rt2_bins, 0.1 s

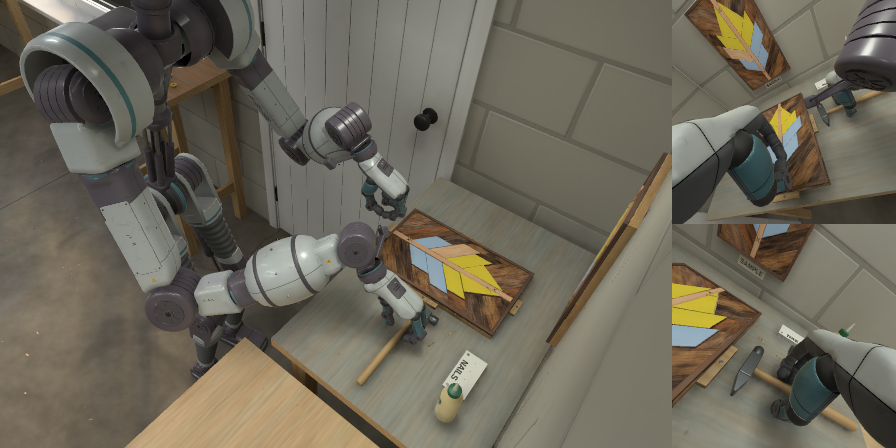R 684 -103 883, 8 -2 -100, 96 -27 8, 38, tips 21 27 154, 34 86 154, 9 86 154. L 545 103 1008, 1 1 -100, -100 0 -1, 0, tips 24 -49 132, 28 -66 135, 9 -54 85. Base. Camera 787 -750 1897, -27 63 -73, 90 43 3

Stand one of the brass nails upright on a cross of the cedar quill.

0 128 128 135 128 128 128 180 128 129 128 128 128 128 128 128 128 128 128 128 128 128 128 255 128 128 128 128 128 128 128 128 128 128 128 128
